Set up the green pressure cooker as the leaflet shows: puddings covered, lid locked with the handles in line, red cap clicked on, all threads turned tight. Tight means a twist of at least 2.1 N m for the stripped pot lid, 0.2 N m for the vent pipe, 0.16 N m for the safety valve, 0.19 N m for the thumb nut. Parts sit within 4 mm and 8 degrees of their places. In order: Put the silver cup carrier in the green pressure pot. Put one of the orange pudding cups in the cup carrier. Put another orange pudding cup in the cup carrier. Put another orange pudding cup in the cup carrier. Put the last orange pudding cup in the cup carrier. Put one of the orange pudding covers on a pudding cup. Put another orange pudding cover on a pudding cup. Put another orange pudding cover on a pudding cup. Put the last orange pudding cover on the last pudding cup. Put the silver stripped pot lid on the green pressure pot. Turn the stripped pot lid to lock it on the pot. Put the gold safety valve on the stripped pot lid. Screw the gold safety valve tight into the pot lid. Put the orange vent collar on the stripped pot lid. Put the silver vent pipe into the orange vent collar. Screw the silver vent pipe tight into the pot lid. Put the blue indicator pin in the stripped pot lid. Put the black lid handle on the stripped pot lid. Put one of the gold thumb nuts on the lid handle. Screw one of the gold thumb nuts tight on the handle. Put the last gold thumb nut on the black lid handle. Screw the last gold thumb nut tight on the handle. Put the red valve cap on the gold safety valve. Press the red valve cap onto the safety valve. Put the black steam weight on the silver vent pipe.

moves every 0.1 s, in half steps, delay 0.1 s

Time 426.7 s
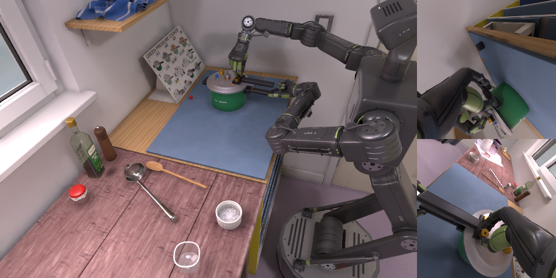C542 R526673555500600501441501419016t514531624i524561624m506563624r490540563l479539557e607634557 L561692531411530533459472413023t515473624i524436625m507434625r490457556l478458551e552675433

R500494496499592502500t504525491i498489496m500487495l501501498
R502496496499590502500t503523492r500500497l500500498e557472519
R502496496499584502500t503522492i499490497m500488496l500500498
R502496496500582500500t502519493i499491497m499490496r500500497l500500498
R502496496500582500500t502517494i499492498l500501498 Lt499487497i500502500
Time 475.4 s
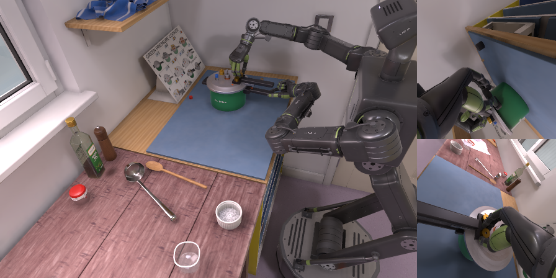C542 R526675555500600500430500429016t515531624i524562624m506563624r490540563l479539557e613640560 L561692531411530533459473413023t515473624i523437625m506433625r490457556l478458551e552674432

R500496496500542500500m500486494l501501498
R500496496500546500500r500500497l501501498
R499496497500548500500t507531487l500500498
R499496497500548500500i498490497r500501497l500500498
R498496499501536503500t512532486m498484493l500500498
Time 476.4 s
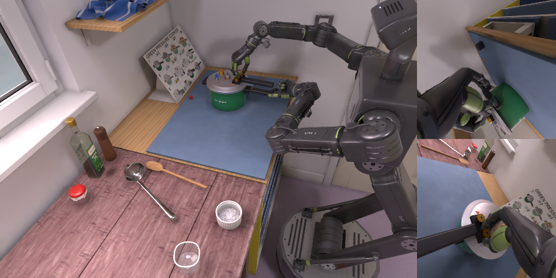C542 R526675554500600500404500472014t506531623i524557624m506564624r490542556l478541551e623639564 L561692530411530533459473413023t515473624i523437625m506433625r490457556l478458551e552674432

Rt499500500i500500501m499500500r500500501l500499501
Rt500498500i500502500m499502500
Rt500496500i500504500m499504500
Rt502493500i500509500m500507500r500499502l500500502
Rt506494501i500510501l500500503
Rt507497501i500507501m501504501r500499506l501499503
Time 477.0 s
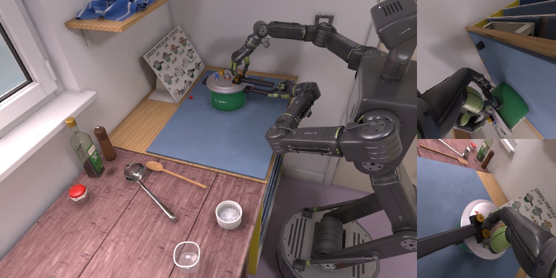C542 R526675555500600500404500473024t507526623i524562624m505568624r490541558l478540552e623639564 L561692531411530533459473413023t515473624i523437625m506433625r490457556l478458551e552674432

Rm501501501l501498503
Rt503501500i499503501m501498501r500500503l501498503
Rt502501500m500497500r500500502
Ri500501500m500497500r500500502l500500502
hold
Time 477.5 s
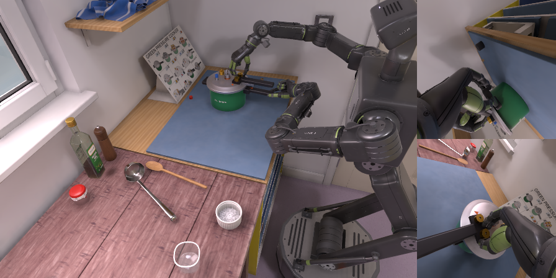C542 R526675555499600500404500473031t514524624i523570626m507570625r491540563l479538557e623639564 L561692530411530533459473413023t515473624i523437625m506433625r490457556l478458551e552674432

Rr499500502
Ri500499500m500501500l500501501
Lt499491498i500502499m500507498
Lt500497500i500501500m500502500
Lt500501500i500499500m500499500
Lt500503500i500497500m500497500
Lt500505500i500493500m500495500r500500501
Lt500518499i499479499m500482499r500501502l500501501
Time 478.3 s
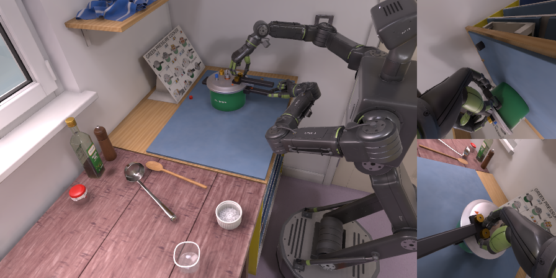C542 R526675555500600500404500473030t515524624i524569625m506570625r490540566l478539559e623639564 L561692530411530533459473413027t515475625i524435625m506431626r490457556l478458551e552674432

Lt500523500i499470499m500478500r500502506l501502505
Lt500518499i499478499r500501504l500501504
Lt500509500i500492500m500493500r500501506l501501506
Lr500501505
L507496495i500503501r500501505l501501504
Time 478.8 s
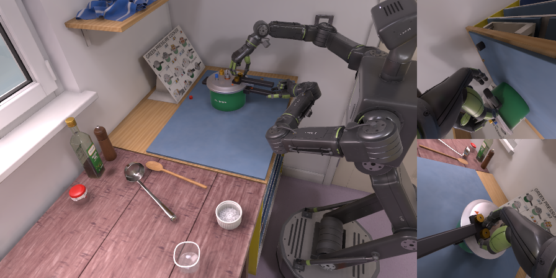C542 R526675555500600500404500473030t515524624i524569625m506570625r490540566l478539559e623639564 L561692530411530533458473413075t515498624i523407625m506409626r490459562l478460556e552674432

L529490486r500500502l500500502
R501492498 L549480473499498497500i500501500r500500501
R503474499e496486498 L550470453497492492500e509504509
R502454496e495478497 L533464434496484485500
R501446494 L500464415495476478500e479486488
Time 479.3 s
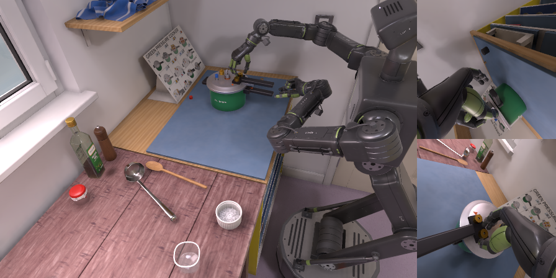C542 R526671555500600500404500473030t515524624i524569625m506570625r490540566l478539559e623638564 L570688523411534530461473412074t515498624i523409625m506409625r490460566l479461559e554675434

R501446494 L468464402494470471500e449450473
R499448497 L453462397494466466500e434424463
R499458497 L449464395495464464500e433420451
R502476496 L448464394498466463500e435420432
R504490497 L448464394500466464500e439416416
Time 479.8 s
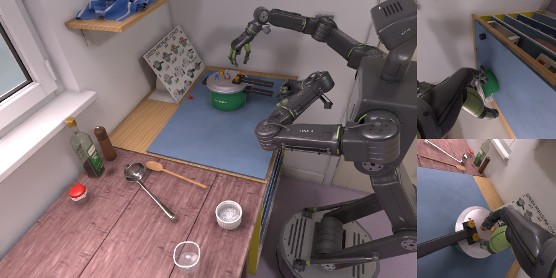C542 R526659555500600500404500473030t515524624i524569625m506570625r490540566l478539559e621632563 L561679496420560503480478405074t515498624i523409625m506409625r490460566l479461559e541662425

L447462391502466465500e444410397
L447462391502466463500e458430386
L445462390505466462500e472470375
L445464390507466463500e487500373
L446466389509468464500e499508366
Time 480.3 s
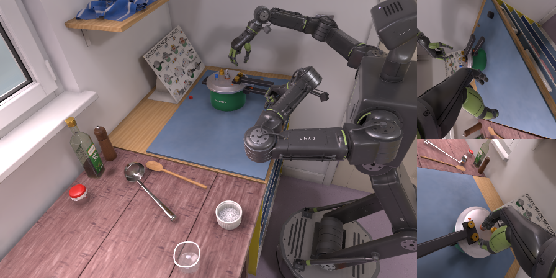C542 R526659555500600500404500473030t515524624i524569625m506570625r490540566l478539559e621631563 L547671466447583485504484401074t515498624i523409625m506409625r490460566l479461559e528645396

L446466389511468465500
L446466389512470466500
L446466389512470466500
L446468389514470467500
L446468389516472468500
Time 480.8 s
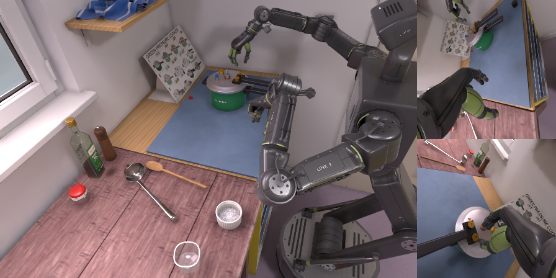C542 R526659555500600500404500473030t515524624i524569625m506570625r490540566l478539559e621632563 L533663436482597484528490405074t515498624i523409625m506409625r490460566l479461559e532647358

L447468389518472469500
L447468389520472469500
L451470391520474472500
L453472397520476474500
L457476405520478478500
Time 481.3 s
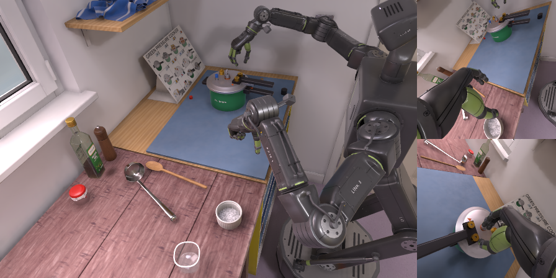C542 R526659554500600500404500473030t515524624i524569625m506570625r490540566l478539559e621632563 L520654407513599503550496413074t515498624i523409625m506409625r490460566l479461559e551646329

L463478417519480480500
L468480429515484483500
L475484443512486488500
L487492467507492495500
L500496491501498498500
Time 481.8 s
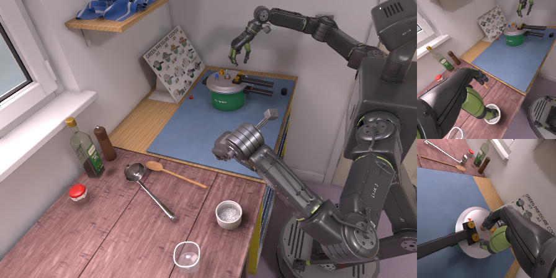C542 R526659554500600500404500473030t515524624i524569625m506570625r490540566l478539559e621632563 L511649388526594521563500422074t515498624i523409625m506409625r490460566l479461559e563643320

L504498502
hold
hold
hold
R504498502 L504498502
hold
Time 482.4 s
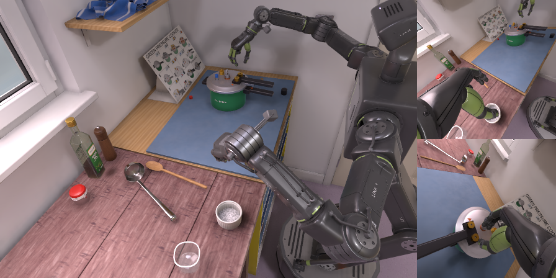C542 R526659554500600500404500473030t515524624i524569625m506570625r490540566l478539559e621632563 L511649388527594521563499422074t515498624i523409625m506409625r490460566l479461559e563642319

hold
R504498502
B500499503
B499495511
B498490522
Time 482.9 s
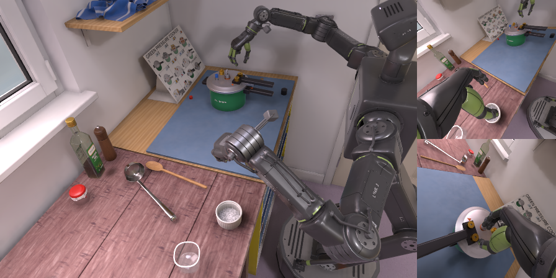C542 R525659554500600500404500472030t515524624i524569625m506570625r490540566l478539559e621632563 L511649387527594521563499423074t515498624i523409625m506409625r490460566l479461559e564642319

B497485533
L506496505 B496480543
B495475552
B495472560
B495470567
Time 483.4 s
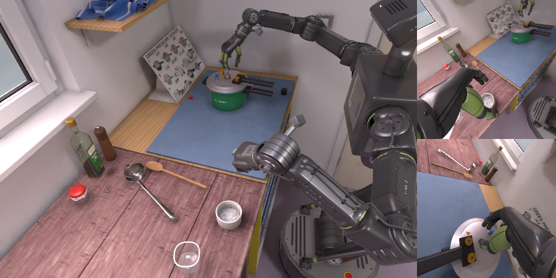C542 R513659545500600500409500458030t515524624i524569625m506570625r490540566l478539559e608632568 L525649378523594525575499433074t515498624i523409625m506409625r490460566l479461559e585642319

B494467572
B494465575
B494464577
B495464578
B495465576
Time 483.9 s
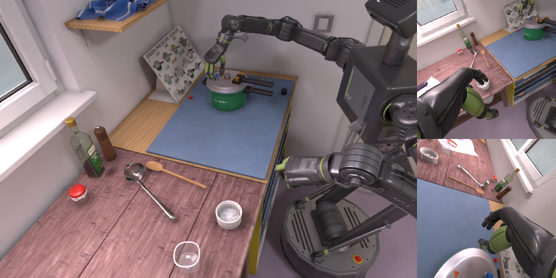C542 R496659523500600500425500434030t515524624i524569625m506570625r490540566l478539559e581632572 L554650366515594530590499457074t515498624i523409625m506409625r490460566l479461559e626642325

B494467573
B494469569
B495471563
B496474556
B496478547
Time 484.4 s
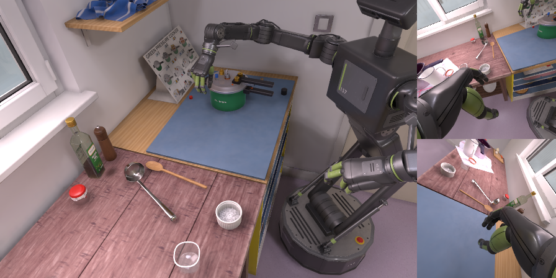C542 R486659501500600500443500418030t515524624i524569625m506570625r490540566l478539559e554632568 L580649363507594533598499480074t515498624i523409625m506409625r490460566l479461559e664643343

B497483538
B497488527
B498493517
hold
hold
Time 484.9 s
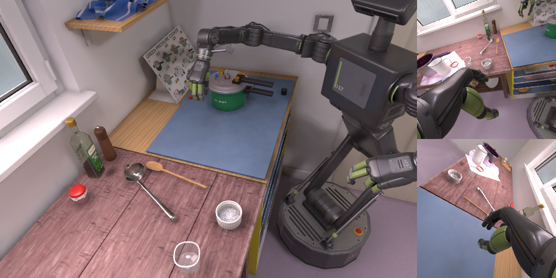C542 R482659488500600500455500411030t515524624i524569625m506570625r490540566l478539559e541632563 L595649364503594534600499493074t515498624i523409625m506409625r490460566l479461559e680643355

hold
hold
hold
hold
Re502490501
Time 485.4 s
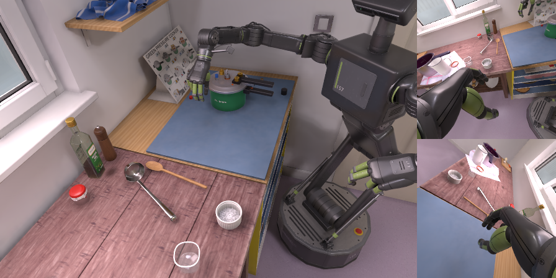C542 R483659488500600500454500411030t515524624i524569625m506570625r490540566l478539559e541632563 L595650363503594534600499493074t515498624i523409625m506409625r490460566l479461559e681642355

R502498501e504476502
Re507466504
Re506464501
Re508468502
Re509464500
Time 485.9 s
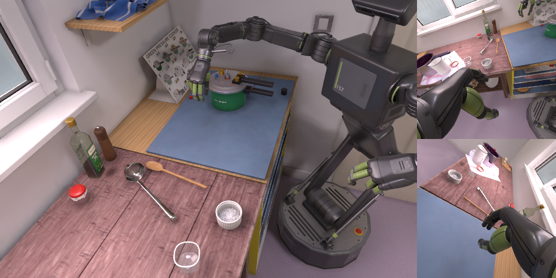C542 R483659488499600500454500411030t515524624i524569625m506570625r490540566l478539559e543625564 L595650363503594534600499493074t515498624i523409625m506409625r490460566l479461559e681643355

Re508464497
Re507464495
Re508464493
Re509464491
Re510464489
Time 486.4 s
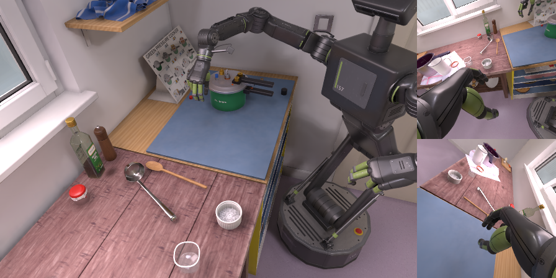C542 R483659488499600500454500411030t515524624i524569625m506570625r490540566l478539559e545615564 L595650363503594534600499493074t515498624i523409625m506409625r490460566l479461559e681642355

Re509464487
Re508470488
hold
hold
hold
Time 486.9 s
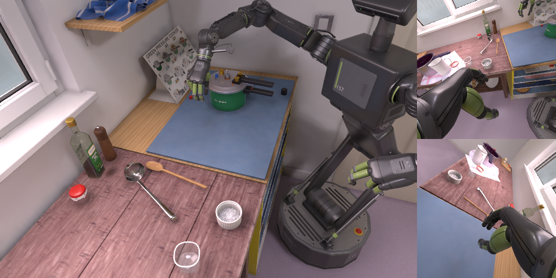C542 R483659488499600500454500411030t515524624i524569625m506570625r490540566l478539559e547607561 L595649363503594534600499493074t515498624i523409625m506409625r490460566l479461559e681643355

R497494523500510500500t500498500i500502500m500502500
R491490545500520500500e509508527
R486502560498528499500i500502500e509522540
R483522572500534500500e510534547
R477538582500538500500e513544551
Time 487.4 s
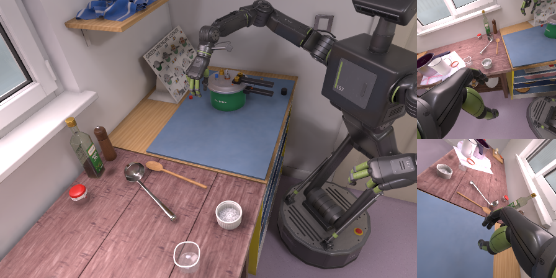C542 R480659497500600500440500420034t515522624i524571625m506571625r490540566l478539559e549610567 L595649363503594534600499493074t515498624i523409625m506409625r490460566l479461559e681642355

R476546589500542500500e514550549
R474548594500546500500e516552548
R474548599500548500500e517546542
R473550600500550500500
R472552602502550501500
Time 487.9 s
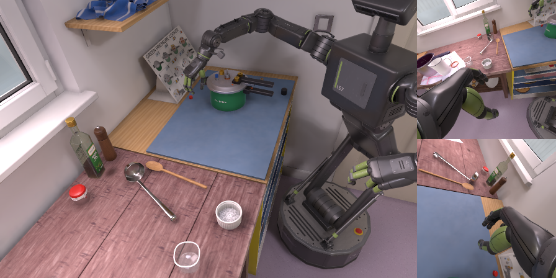C542 R473672523500600500412500452034t515522624i524571625m506572625r490540566l478539559e554622581 L595649363503594534600499493074t515498624i523409625m506409625r490460566l479461559e680643355

R472552602502550501500e512530521
R475552601500550500500
R475550597500548500500
R475546592502546501500
R478544585502542501500
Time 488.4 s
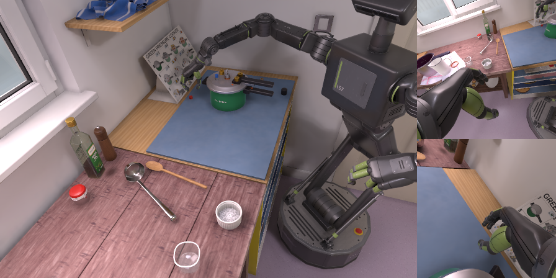C542 R465687550500600500400500497034t515522624i524571625m506572625r490540566l478539559e558630587 L595649363503594534600499493074t515498624i523409625m506409625r490460566l479461559e680643355

R481540575500538500500
R484538564499532502500
R486536551501526503500
R491538536502518501500
R496534522502510501500
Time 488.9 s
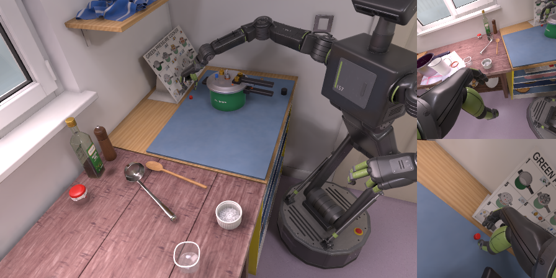C542 R460699568499600500404500528034t515522624i524571625m506572625r490540566l478539559e556633585 L595649364503594534600499493074t515498624i523409625m506409625r490460566l479461559e680643355

R499520511500506500500
R501504503500502500500
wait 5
R503496499
hold
hold
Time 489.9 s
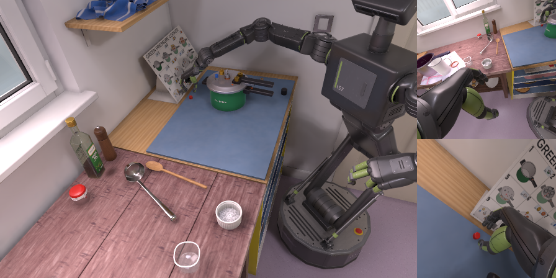C542 R459703570500600500405500531034t515522624i524571625m506572625r490540566l478539559e555635584 L595649363503594534600499493074t515498624i523409625m506409625r490460566l479461559e680643355

hold
R503514499
R503528499
R501534498
R501530498
R503526499
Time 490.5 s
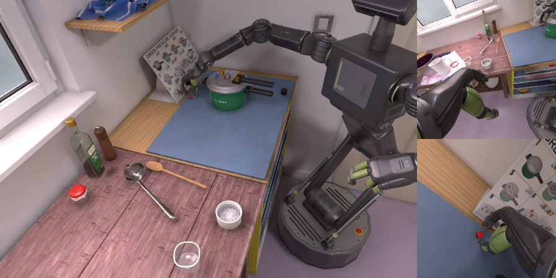C542 R459707570500600500405500531034t515522624i524571625m506572625r490540566l478539559e554636583 L595649363503594534600499493074t515498624i523409625m506409625r490460566l479461559e680643355

R504520502
R502510501
hold
hold
hold
Rt500506500i500495500m500495500
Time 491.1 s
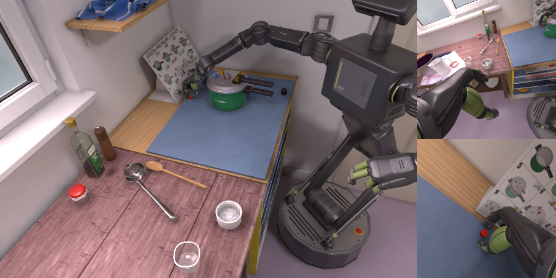C542 R459713570500600500405500531034t515522624i524571625m506572625r490540566l478539559e553638582 L595649364503594534600499493074t515498624i523409625m506409625r490460566l479461559e680643355

hold
Ri500495500m500495500
Rt500505500i500495500m500495500
Rt500504500i500495500m500495500
Rt500505500i500495500m500495500
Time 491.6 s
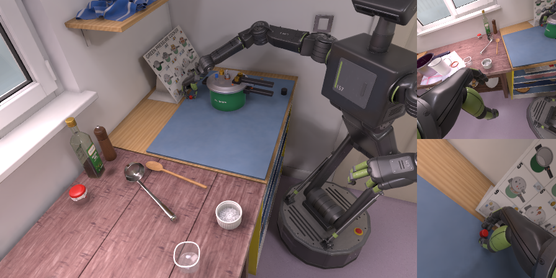C542 R459713570500600500405500531021t515528625i524564625m506565625r490540566l478539559e553638582 L595649363503594534600499493074t515498624i523409625m506409625r490460566l479461559e680643355

Rt500505500i500495500m500495500
Rt500505500i500495500m500495500
Rt500501500i500494500m500499500
Rt501505499i499498500m500498499
Rt501510497i499497499m500496498r500500498l501500499
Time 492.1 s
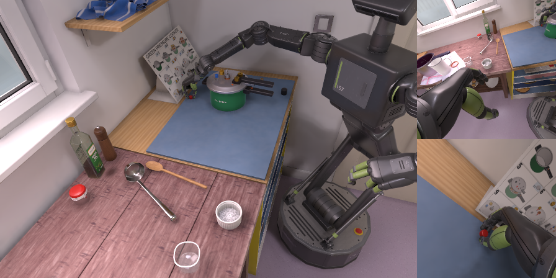C542 R459713570500600500405500531014t515530625i524558626m506560626r490540566l478539559e553638582 L595649363503594534600499493074t515498624i523409625m506409625r490460566l479461559e680643355

Rt501514495i499496497m499494497r500500497l501500497
R502484501t501511497i499496498m499495498
R502458501r500500497
R503434499m500495498r500500497l501500498
R504420500l501501498
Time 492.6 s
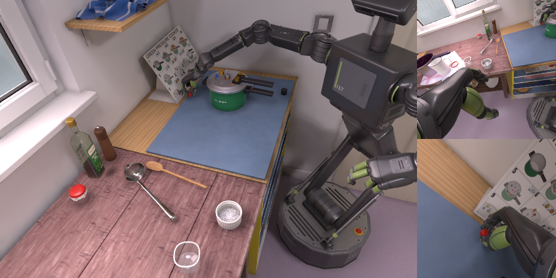C542 R459707570500600500405500531012t515533624i524559625m506560625r490540563l479539556e553637583 L594649364503594534600499493074t515498624i523409625m506409625r490460566l479461559e680643355

R508410497i499495498r500500497l500501498
R517404493t500510497l500500498
R531404486t500511497r500501497l500500498e523476520
R544410484t501512496i499494498m500494497l500501498
R551422478t501513496r500501498
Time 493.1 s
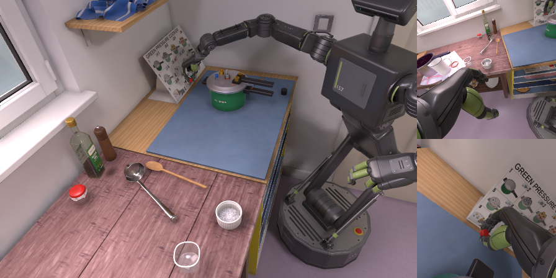C542 R464683568499600500405499531012t515533624i524559625m506560625r490540559l479540553e559631588 L594650364503594534600499493074t515498624i523409625m506409625r490460566l479461559e680643355

R554438477r500501498l500501499
R551450478l500501499
R545458482r500501499
R533470487
R516486495
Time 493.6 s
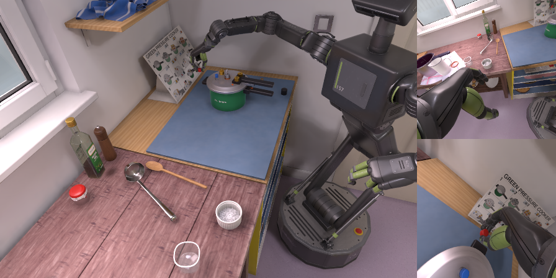C542 R477668562499600500405499531011t515533624i524559625m506560625r490542556l478542551e566632594 L595649363503594534600499493074t515498624i523409625m506409625r490460566l479461559e680643355

Rr500501499
hold
R502498501
B501501497
B502505490
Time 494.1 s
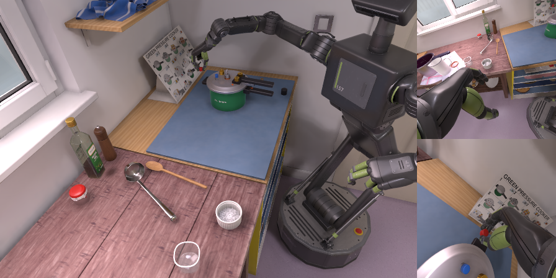C542 R478667562500600500405500531011t515533624i524559625m506560625r490543556l478542551e567632595 L594649363503594534600499493074t515498624i523409625m506409625r490460566l479461559e680643355

B504510479
B507516468
B510520457
B512524448
B514528441
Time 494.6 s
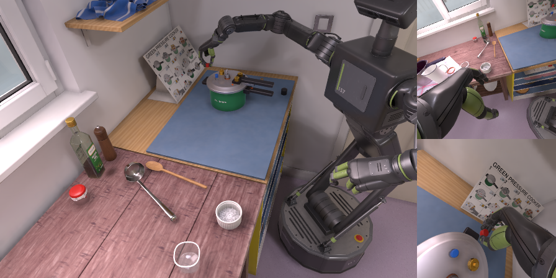C542 R486667571500600500408500540011t515533624i524559625m506560625r490543556l478542551e577632595 L583649362506594533599499484074t515498624i523409625m506409625r490460566l479461559e668643345

B516531434
B518533429
B518535425
B519536423
B519536422
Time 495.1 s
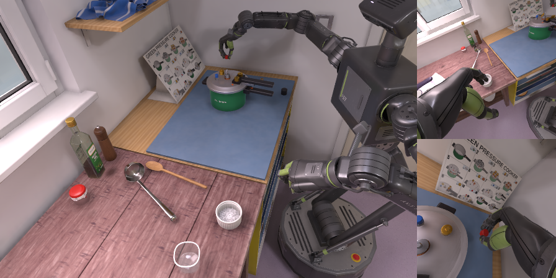C542 R514667591500600500424500564011t515533624i524559625m506560625r490543556l478542551e605632589 L548649363515594530590499456074t515498624i523409625m506409625r490460566l479461559e629643325

B519535423
B518534426
B517532431
B515529437
Rt500512496 B513526444
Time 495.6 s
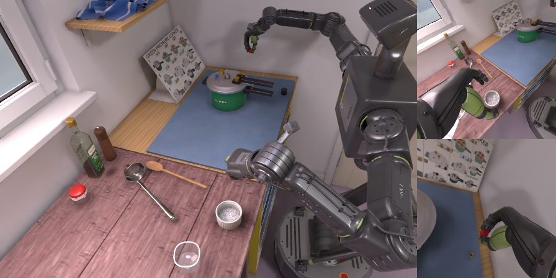C542 R543667602500600500443500582011t515533624i524559625m506560625r490543556l478542551e634632575 L518650373523594525576499435074t515498624i523409625m506409625r490460566l479461559e582643316

B511522452
B509518462
B506513472
B503508483
hold
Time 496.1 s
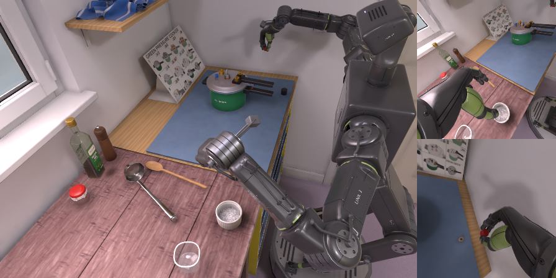C542 R564667605500600500458500591011t514533624i524559625m506560625r490543556l478542551e649632563 L499650384527594521563499422074t515498624i523409625m506409625r490460566l479461559e553643316

hold
hold
hold
hold
hold
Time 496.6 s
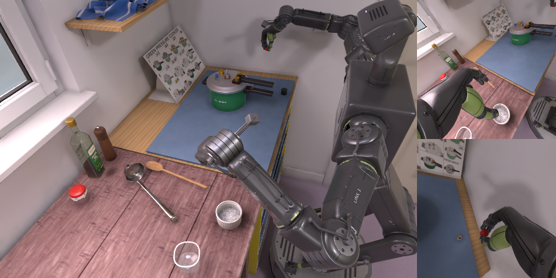C542 R566667605500600500458500591011t514533624i524559625m506560625r490543556l478542551e650632563 L500649385527594521563499422074t515498624i523409625m506409625r490460566l479461559e552643316

hold
hold
hold
hold
R486482488500502500500
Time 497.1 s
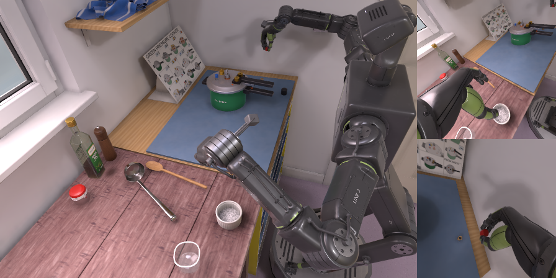C542 R565667605500600500458500591011t514533624i524559625m506560625r490543556l478542551e650632563 L499649385527594521563499422074t515498624i523409625m506409625r490460566l479461559e552643316

R467470477500504500500
R448474465500506500500
R434486458499506502500
R422494450501508503500
R415500447501510503500
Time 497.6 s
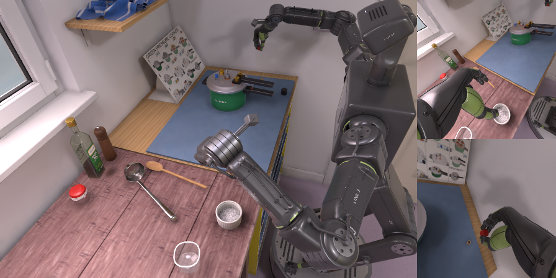C542 R554663599499600500462500592011t514533624i524559625m506560625r490543556l478542551e640626563 L499649385527594521563499422074t515498624i523409625m506409625r490460566l479461559e551643316

R407502441499510502500e407464485
R401502438499510502500e400466477
R403500439501510503500e399474470
R408502441501510503500e401484465
R415500447501508503500e408490461
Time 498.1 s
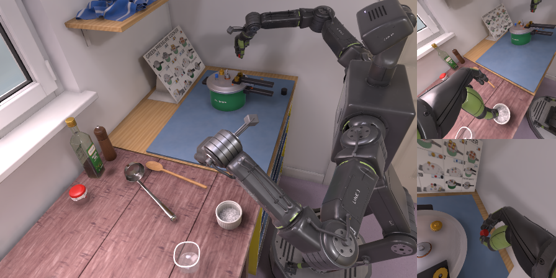C542 R525664582498600500472499596011t514533624i524559625m506560625r490543556l478542551e614618558 L499650385527594521563499422074t515498624i523409625m506409625r490460566l479461559e552643316

R424502451499508502500e416494458
R435506459499508502500
R446512465501506503500
R461520474501504503500
R477524484
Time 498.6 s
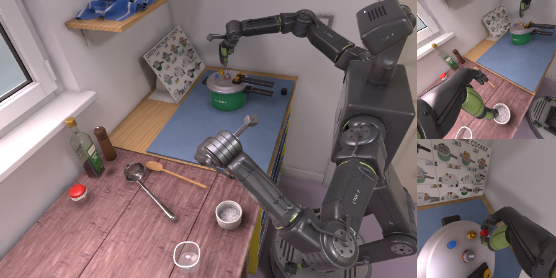C542 R506666569496600500478499598011t514533624i524559625m506560625r490543556l478542551e593617548 L499650384527594521563499422074t515498624i523409625m506409625r490460566l479461559e552643316

R489516495
hold
R504498502
hold
hold
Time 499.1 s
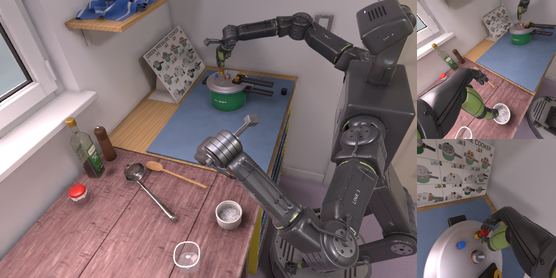C542 R503670568496600500479499598011t514533624i524559625m506560625r490543556l478542551e589619546 L499649384527594521563499422074t515498624i523409625m506409625r490460566l479461559e552643316

hold
R504498502
R504498504
hold
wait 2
R502502501498502499500
